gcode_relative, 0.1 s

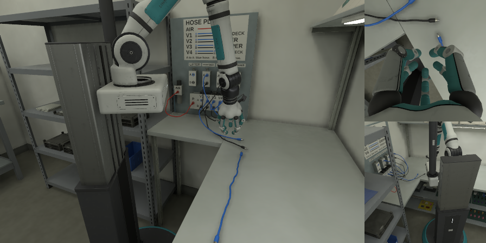R 454 143 145, 13 24 -96, -26 -93 -27, 39, tips 0 -28 146, 26 -9 146, 16 22 146, -16 23 146, -25 -8 146. Base. Camera 224 -713 530, 1 93 -37, 100 -2 -2

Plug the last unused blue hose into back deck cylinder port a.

G91 G1 X10.3 Y-12.3 Z-1.6 A1.6 B0.2 C-1.7 S32.9
M100 (little) -1.3 -0.2 0.3
